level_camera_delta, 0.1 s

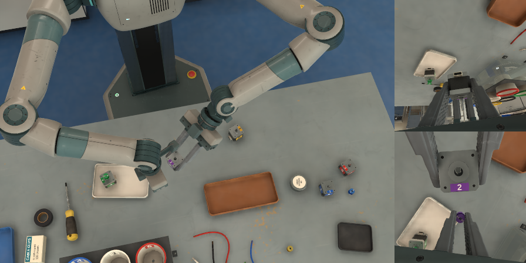R -141 1357 396, -1 100 0, 47 0 -89, 17. L -74 1299 448, -57 67 -47, 64 0 -77, 41. Base. Camera 2270, 0 92 39, 100 0 0

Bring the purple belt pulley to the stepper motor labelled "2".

R499460501500452500484 L495513521500512500460 B500500500
